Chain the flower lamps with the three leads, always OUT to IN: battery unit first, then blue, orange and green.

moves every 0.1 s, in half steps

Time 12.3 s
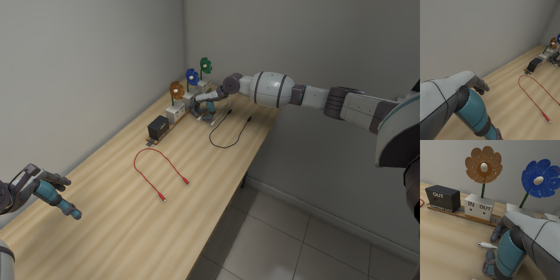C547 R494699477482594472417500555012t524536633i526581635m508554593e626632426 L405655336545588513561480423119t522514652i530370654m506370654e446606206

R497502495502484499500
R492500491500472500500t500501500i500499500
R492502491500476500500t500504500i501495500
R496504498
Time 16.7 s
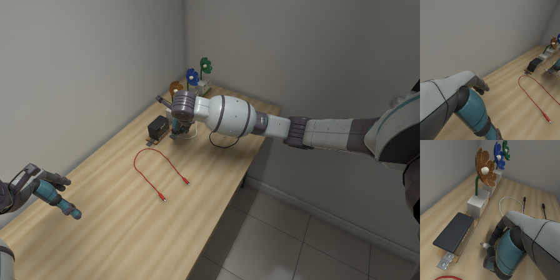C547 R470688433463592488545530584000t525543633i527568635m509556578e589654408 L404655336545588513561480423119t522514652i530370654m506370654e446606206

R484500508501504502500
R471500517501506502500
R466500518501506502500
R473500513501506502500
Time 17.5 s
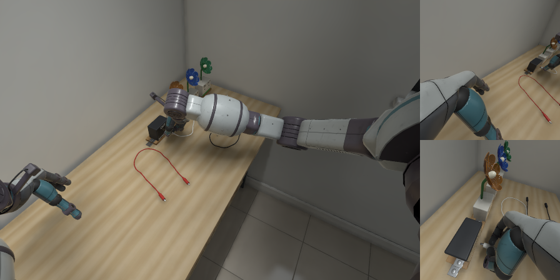C547 R464688437461592490549530582000t525543633i527568635m509556578e583654407 L405655336545588513561480423119t522514652i530370654m506370654e446606206

hold
hold
R494502502
R489502505501500502500
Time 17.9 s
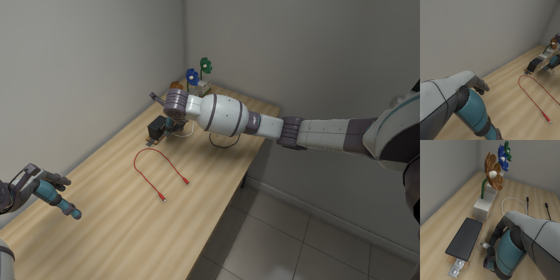C547 R463688437461591490549530582000t525543633i527568635m509556578e582654407 L405655336545588513561480423119t522514652i530370654m506370654e446606206

R487502506
R492500506
R493500504
R493500504
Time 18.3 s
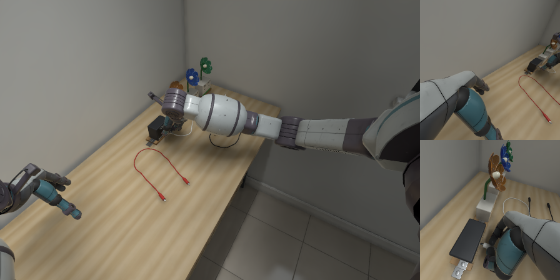C547 R461689439460591490549530582000t525544632i527568635m509556578e581653407 L405655336545588513561480423119t522514652i530370654m506370654e446606206

R492500503
R492498503
R492500503t502510496i502491496m500500501
R492500503t502511495i502490494
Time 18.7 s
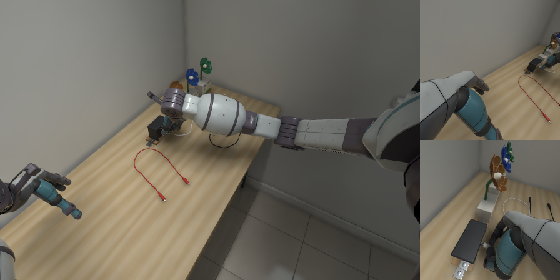C547 R460688439460591490549530582000t525544632i528569635m509556578e580653406 L405655336545588513561480423119t522514652i530370654m506370654e446606206

R491502501t502513494i502488493
R491500501t503514493i503486492
R492502503t503516492i504484491
R491500504t503517491i504484490
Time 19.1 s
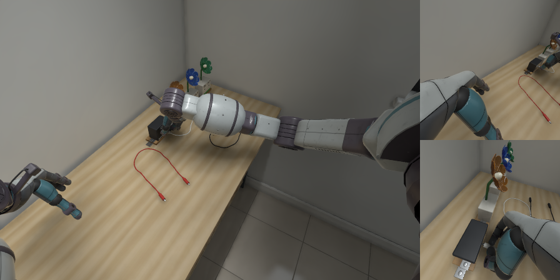C547 R460688439460591490549530582000t525544632i527569636m509556579e579653406 L405655336545588513561480423119t522514652i530370654m506370654e446606206

hold
R491500504
R491502504
R489502505
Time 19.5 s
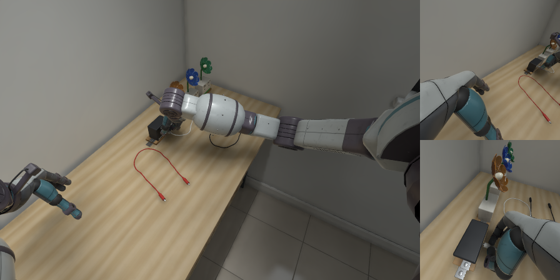C547 R459688439460591491549530582000t524545632i527569636m509556579e579653406 L405655336545588513561480423119t522514652i530370654m506370654e446606206

hold
R489500505
R491502504
R491500504
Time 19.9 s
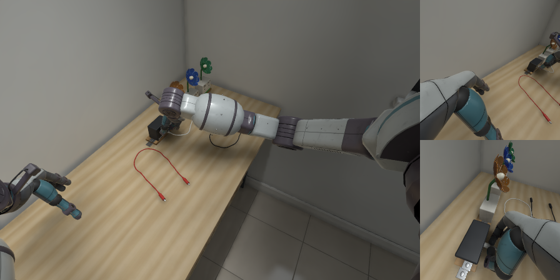C547 R458688440460591490549530582000t524545632i527569636m509556579e578653406 L405655336545588513561480423119t522514652i530370654m506370654e446606206

R491500504
hold
R488500503
R486502504
hold
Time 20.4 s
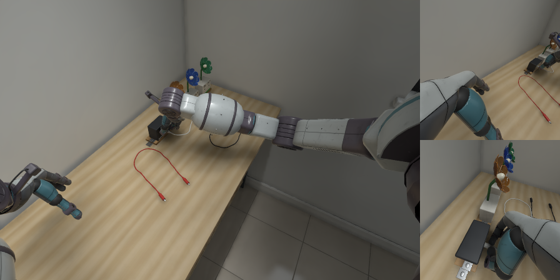C547 R458688440460591491549530582000t524545632i527569636m509556579e578653406 L405655336545588513561480423119t522514652i530370654m506370654e446606206

R487502506t503516492i504483489
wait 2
R491502504
R494502502
R497502499
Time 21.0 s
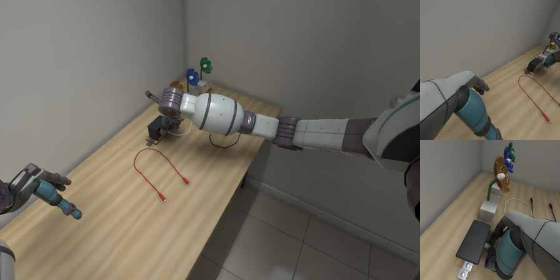C547 R458688440460591491549530582000t523545632i527569636m509556579e578653406 L405655336545588513561480423119t522514652i530370654m506370654e446606206

R500502500e504494507
R500502500
hold
hold
Rt502512494i503487492
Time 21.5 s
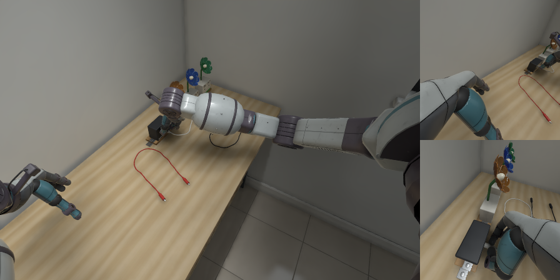C547 R458688440460591491549530582000t523545632i527569636m509556579e578652407 L405655336545588513561480423119t522514652i530370654m506370654e446606206

Rt501504498i501495498
Rt500499500i499500500
R496500501i498501500
Rt500499500
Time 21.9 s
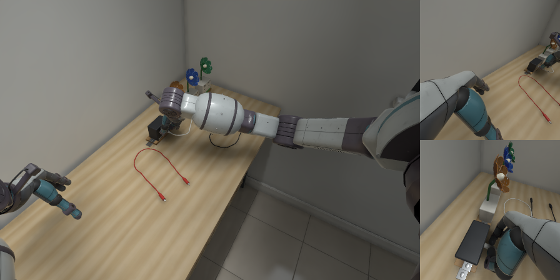C547 R458688440460591491549530582000t523543632i527570636m509556579e578652407 L405655336545588513561480423119t522514652i530370654m506370654e446606206

Rt500499500i500501500
Rt500497500i500503500
Rt500492500i499509499m500499504
Rt500491501i498513499m500498508
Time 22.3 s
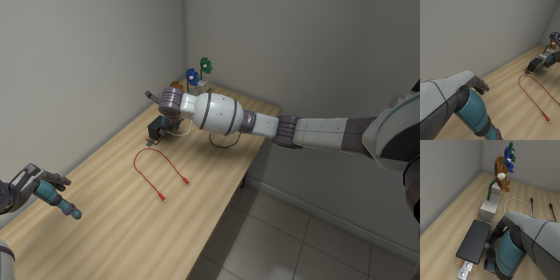C547 R458689440460591490549530582005t523540632i527574636m509556580e578652407 L405655336545588513561480423119t522514652i530370654m506370654e446606206

Rt501494501i499509500m500498509
Rt501499501i500503500m500500508
R507490500i500499500m500500506
R521474498
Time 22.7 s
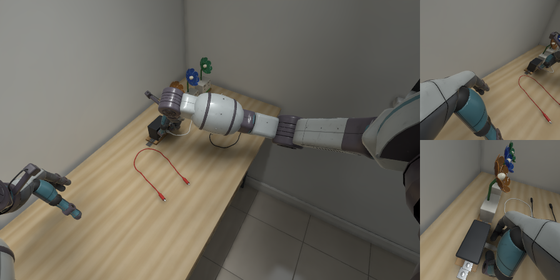C547 R458688440460591490549530582013t524535633i526582635m509554590e578652407 L404655336545588513561480423119t522514652i530370654m506370654e446606206

R534464494m500500502
R544468487
R551476486500496500500
R554482491502492499500
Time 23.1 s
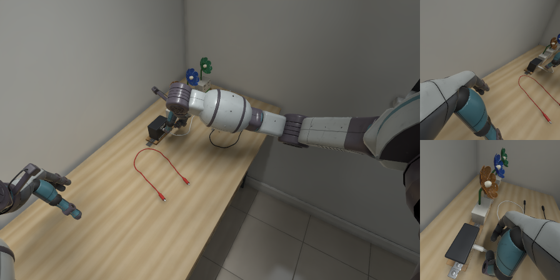C547 R466682438460591491548530583012t524535633i526582635m509554592e586652409 L405655336545588513561480423119t522514652i530370654m506370654e446606206

R559480506503476498500
R568474527508454497500e603462550
R577470547512436497500e630440562
R583474556514428500500e645426560
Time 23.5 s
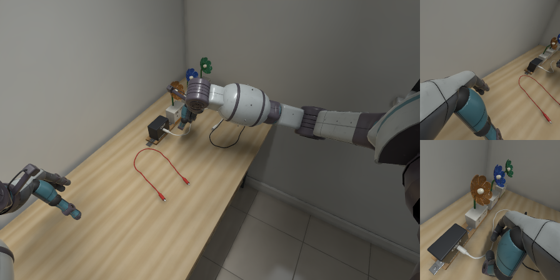C547 R479677441465593486524523594012t524535633i526581635m509554592e604646417 L404655336545588513561480423119t522514652i530370654m506370654e446606206

R586486558513426501500e653420550
R586498558512424504500e654412540
R585512556513424506500e650404530
R585526556513422508500
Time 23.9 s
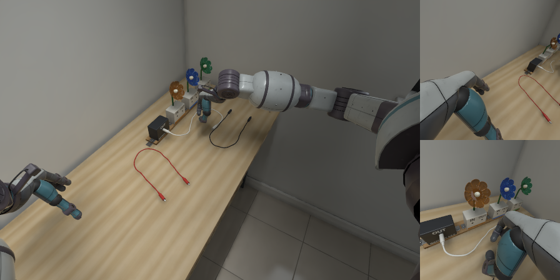C547 R497677452474594479474514596012t524535633i526581635m509554592e633630426 L405655336545588513561480423119t522514652i530370654m506370654e446606206

R585538556511424509500
R583552556509426511500
R574552549508434512500e561408512
R562548543506446513500
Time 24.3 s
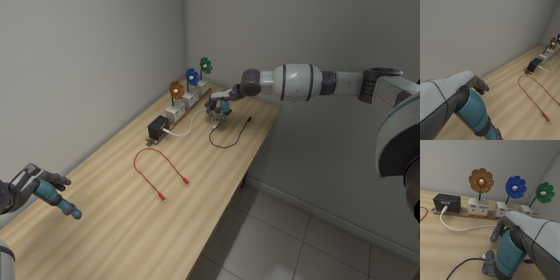C547 R513686461481595475430505571012t524535633i526581635m509554592e651611428 L405655336545588513561480423119t522514652i530370654m506370654e446606206

R544530533504464509500
R521518517
hold
hold
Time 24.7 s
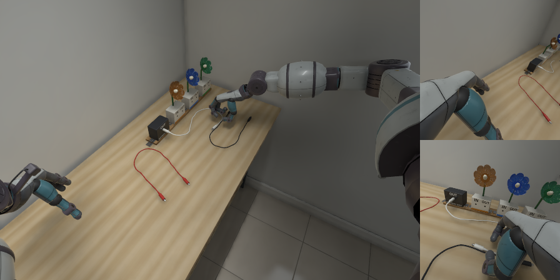C547 R518690465481595474420500559012t524535633i526581635m509554592e654606429 L405655336545588513561480423119t522514652i530370654m506370654e446606206

hold
R488514493500498500500
R477528487
R473536484
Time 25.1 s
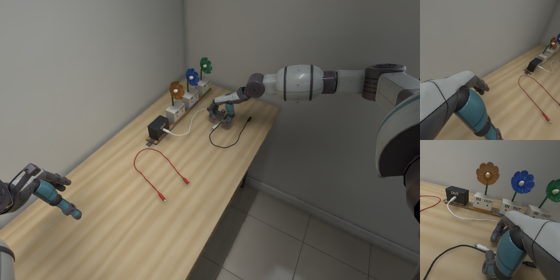C547 R515693464481595473419501559012t524535633i526581635m509554592e652610428 L405655336545588513561480423119t522514652i530370654m506370654e446606206

R479530490
R488526496
R492522498
R492514506
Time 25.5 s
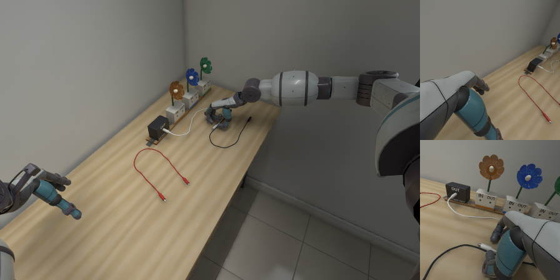C547 R513698463481595473419501559012t524535633i526581635m509554592e649616427 L405655336545588513561480423119t522514652i530370654m506370654e446606206

R485504510501504502500
R482500512500506500500
R482500512500506500500
R483500514500506500500
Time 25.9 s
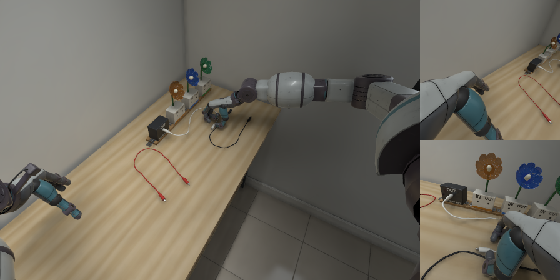C547 R509698465480594474421500561012t524535633i526581635m509554592e646619427 L404655336545588513561480423119t522514652i530370654m506370654e446606206

R482502512
R489504502500504500500
R498508494
R503510491
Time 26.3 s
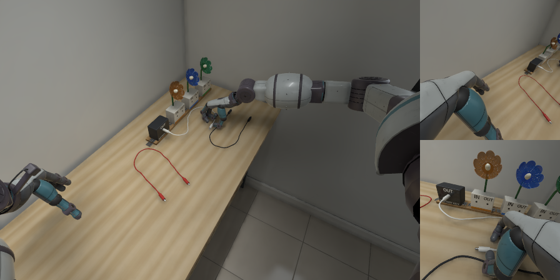C547 R508699466480594474423500563012t524536633i526581635m509554592e644621427 L404655336545588513561480423119t522514652i530370654m506370654e446606206

R503510493
hold
hold
Rt500498501
hold
